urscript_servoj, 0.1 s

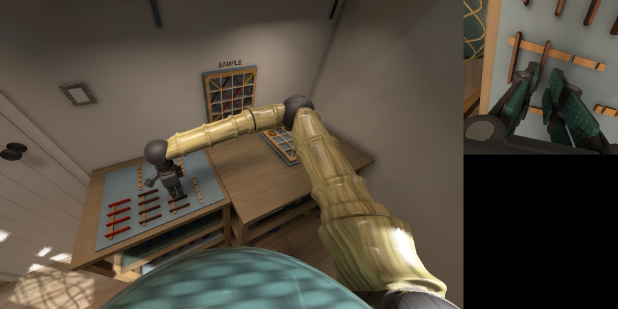R joints 94 11 81 114 90 81 -5, 519 189 879, 0 0 -100, 95 31 0, 17. Torso joints 608. Base. Camera 131 -9 1459, 71 -8 -70, -11 -99 0
servoj([1.6424, 0.1841, 1.4138, 1.9821, 1.5793, 1.4111, -0.0918])
rq_move(216)
set_torso([0.608])
set_base([0.000, 0.000, 0.0000])

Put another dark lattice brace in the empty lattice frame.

servoj([1.6264, 0.1679, 1.3963, 1.9776, 1.5560, 1.3929, -0.0818])
